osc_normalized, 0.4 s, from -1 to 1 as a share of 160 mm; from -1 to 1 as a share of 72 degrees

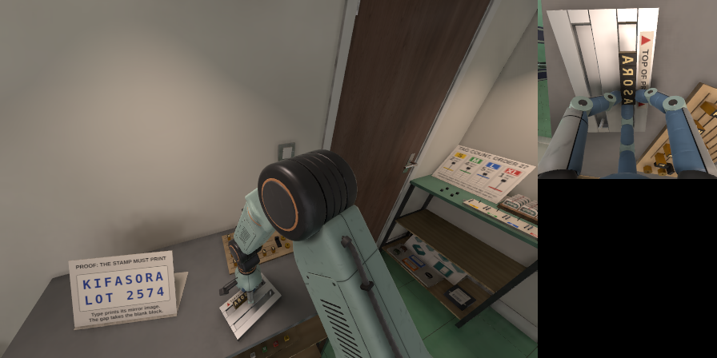R 398 119 37, 0 0 -100, 98 -18 0, 14, tips 0 -16 146, 17 10 146, -7 4 146. Base. Camera 54 178 726, 80 -31 -52, -36 -93 0

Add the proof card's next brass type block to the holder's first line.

[0.000, 0.000, 0.000, 0.000, 0.000, 0.000, 0.67, -0.003, -0.056, 0.014, 0.063, 0.045, 0.020, -0.051, 0.031, 0.015, 0.000, 0.000, 0.000]
